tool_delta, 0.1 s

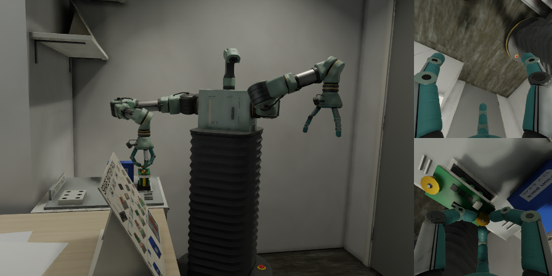R -293 369 1626, 0 100 0, -36 0 93, 26, tips 0 -21 132, 18 11 132, -18 10 133. L 471 136 1329, 0 100 0, -93 0 36, 142, tips 0 82 147, 71 -41 147, -71 -41 147. Base. Camera 470, 0 13 99, 100 -3 0

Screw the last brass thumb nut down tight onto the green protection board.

R501500500500500421501t500500500i500500500m500500500 L500500500500500500500 B500500500
